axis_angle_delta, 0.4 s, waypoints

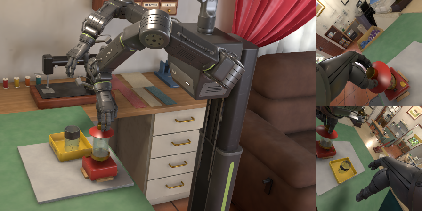R 474 -202 1149, 0 0 -100, 87 50 0, 78, tips 13 -6 105, 20 85 105, 5 84 105, -8 34 55, -18 32 50. L 465 87 1065, 0 0 -100, 2 -100 0, 38, tips 12 -14 105, 20 -64 105, 6 -64 106, -9 -34 55, -18 -33 50. Base. Camera 906 1367 1793, -41 -81 -42, -91 40 11

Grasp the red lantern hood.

right position: 0.0 0.0 0.0; rotation: -0.99 -0.02 0.14 0.1; gripper: 7.7; thumb: 0.0 0.1 0.0; middle: 0.0 0.0 0.0; ring: 0.0 -0.1 -0.1; little: 0.0 0.0 0.0
left position: 0.0 -0.1 0.0; rotation: 0.02 0.05 1.00 3.2; gripper: 3.8; thumb: 0.0 0.0 0.0; index: 0.0 0.0 0.0; middle: 0.0 0.0 0.0; ring: 0.0 0.0 0.0; little: 0.0 0.0 0.0
base: 0.0 0.0 0.0
